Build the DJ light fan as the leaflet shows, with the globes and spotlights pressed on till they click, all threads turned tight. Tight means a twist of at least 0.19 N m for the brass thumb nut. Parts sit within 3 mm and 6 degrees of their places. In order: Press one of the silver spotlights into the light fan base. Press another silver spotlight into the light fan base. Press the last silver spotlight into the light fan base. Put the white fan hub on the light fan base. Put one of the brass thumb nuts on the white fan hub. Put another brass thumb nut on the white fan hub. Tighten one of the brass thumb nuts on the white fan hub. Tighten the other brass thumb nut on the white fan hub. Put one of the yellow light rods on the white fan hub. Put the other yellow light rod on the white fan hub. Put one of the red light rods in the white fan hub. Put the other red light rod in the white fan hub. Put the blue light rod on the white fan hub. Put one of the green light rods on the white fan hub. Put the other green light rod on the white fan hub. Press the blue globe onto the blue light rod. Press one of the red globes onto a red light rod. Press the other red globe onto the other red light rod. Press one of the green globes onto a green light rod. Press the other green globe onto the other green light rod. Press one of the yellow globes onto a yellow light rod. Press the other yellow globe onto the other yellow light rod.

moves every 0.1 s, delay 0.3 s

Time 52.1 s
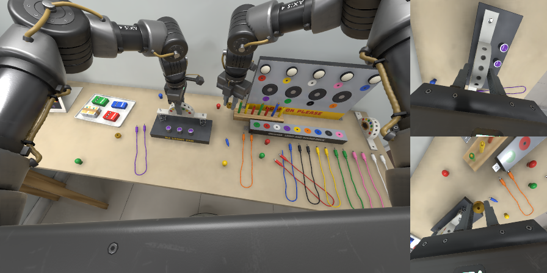C558 R523621368499600500579500438025e568521335 L473629372500600500485500401040e431537333

R499499499 L499454499500499500497e499467494
R493497499 L496449499500498500500e499457490
R485496500 L490452499e496458488
R471498500 L480468498500498500500e486473491
R459502500 L470486497500498500500e475487494
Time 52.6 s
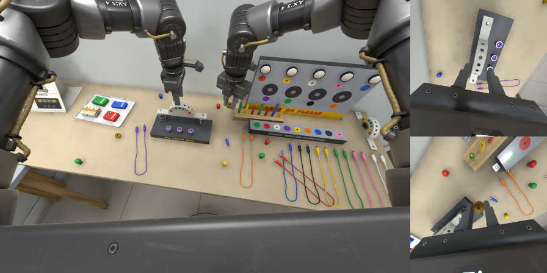C558 R522621368499600500579500438025e567521335 L472610372500600500487500401037e430522330

R453508501 L458503495500498500500
R455511501 L451515493499498500500
R467511500 L450524491499498500500
R481510500 L452527490500497500500
R493506500 L454529490500497500500
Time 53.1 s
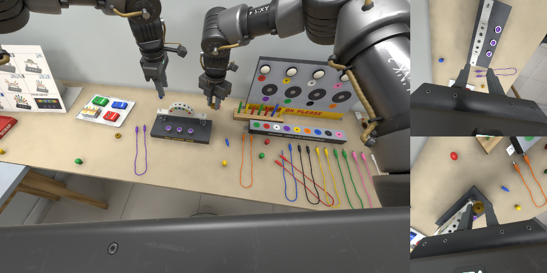C558 R503623368500600499579500438025e549526335 L455605369500600500490500400037e415516327

R498502499 L455530490500498500500
L455532490500498500500
R500500500 L455533489500497500500
L456533489500497500500
L457534489
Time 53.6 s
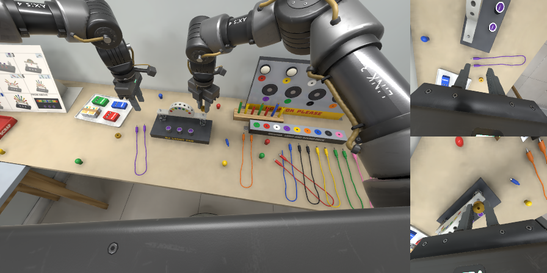C558 R497626368499600500579500438025e543529335 L430620364500600500495500400037e393526322

L459536489500498500500
L461537489500497500500
L465537490500497500500
L470536492501498501500
L480530495501498501500
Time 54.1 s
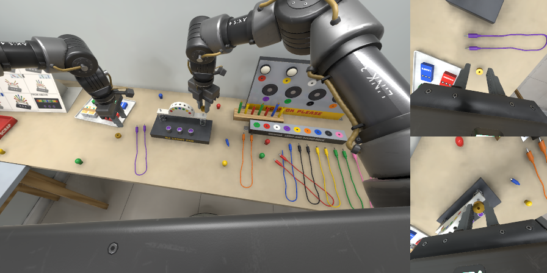C558 R497626368499600500579500438025e544529335 L408639359500600500500500400037e378538315

L491521497
L498510499
L500503499500500500500
hold
hold
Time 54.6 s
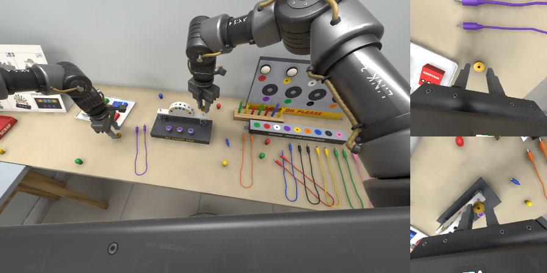C558 R497626368499600500579500438025e544529335 L398653356499600500502500400037e374547313

hold
L500506500
L501513500
L501512500
L500508500500500499463
L500504500
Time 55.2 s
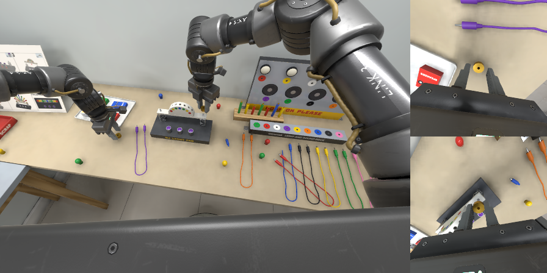C558 R497626368499600500579500438025e544529335 L398656356499600500502500400037e374549313

hold
hold
hold
hold
L500499500
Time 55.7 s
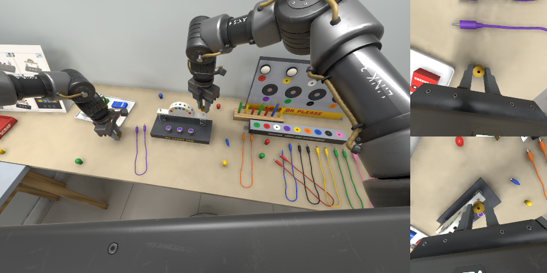C558 R497626368499600500579500438025e544529335 L398658356500600500502500400024e374551313

L500492500
L500482500
L502469500
L504458499500498500500
L508452501500488500500e499472497
L515453503499477500500e505472501
L525457507499470500500
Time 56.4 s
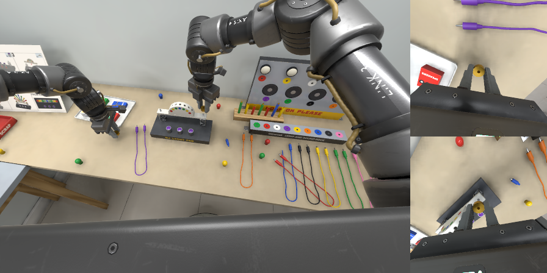C558 R497626368499600500579500438025e544529335 L399649356500600501503501400024e372544311

L534464511499466500500
L540473514500465500500
L544479516500465500500
L546485517500465500500e538489522
L547490518500464500500e542490522
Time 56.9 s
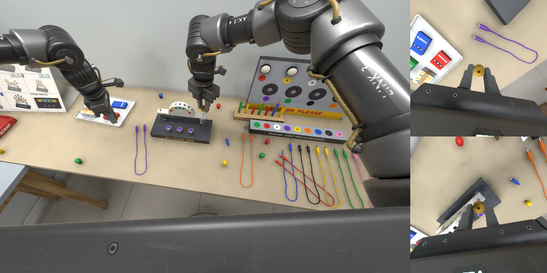C558 R497626368499600500579500438025e544528335 L411626360500600500549500413024e379533315

L547495519500464500500e542499521
L547499519500465500500e544501519
L543505518501467500500e544504517
L537510516501470500500e536511513
L524514510500478500500e524515509
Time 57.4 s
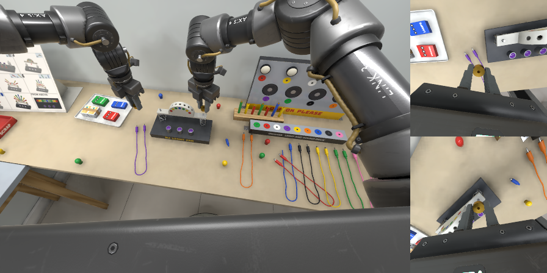C558 R497626368499600500579500438025e543529335 L435621369500600500592500461024e401531327

L511514505500486500500e512514505
L503508502501493499500e504507502
hold
L500499500
L501499499500500500500
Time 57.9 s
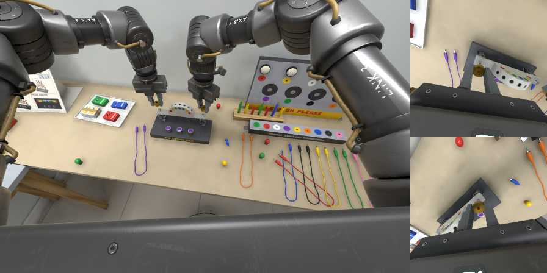C558 R497626368499600500579500438025e543529335 L449627375499600500600501501024e413537331

hold
L500500500
hold
hold
hold
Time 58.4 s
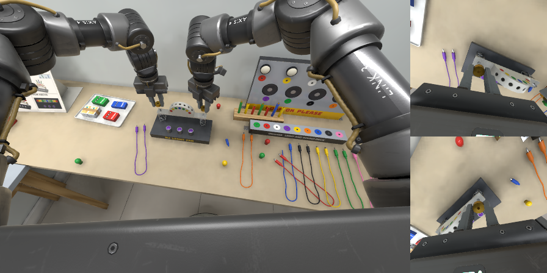C558 R497626368499600500579500438025e543529335 L449626375500600500600500502024e413536331

R499505499 L501503499
R498510498 L501508499
R498511499 L500510500
R499509500 L500509501
R499508500 L500508500
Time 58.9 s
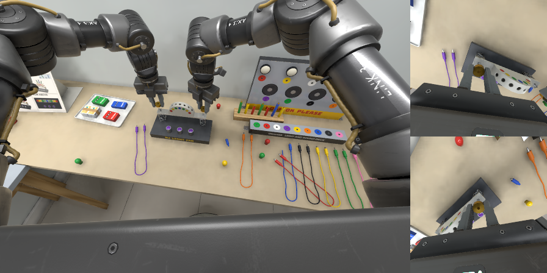C558 R497628368500600500579500438025e543530335 L450628375500600500600500502024e413537331

R500507500 L500507499
R500506500 L500506500
R500505500 L500505500
R500504500 L500504500
R500503500 L500503499
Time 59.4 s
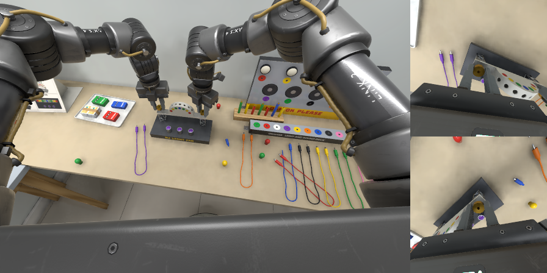C558 R496632368499600500579500438025e542533336 L449632375500600500600500502024e413540331

R500502500
hold
hold
R500501500500523500500 L500500500500522500500
R500501500500546500500 L500501500500545500500
R500501500500556500500 L500501500500555500500e506486500
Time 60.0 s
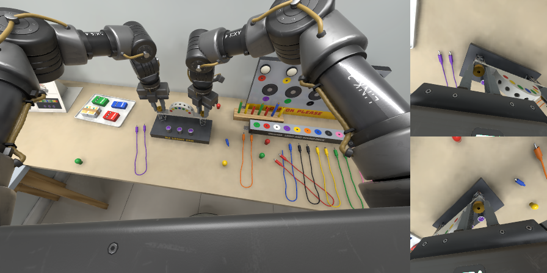C558 R496634368500600500579500438025e542534336 L449634375500600500600500502024e413541332

R500501500500557500500 L500501500500556500500
R500501500500556500500 L500501499500556500500
R500501500500556500500 L500501499500556500500e503495500
R500501500500556500500e502508501 L500501499500556501500e502498500
R500501500500556500500e501504500 L500501499500556500500e503500501
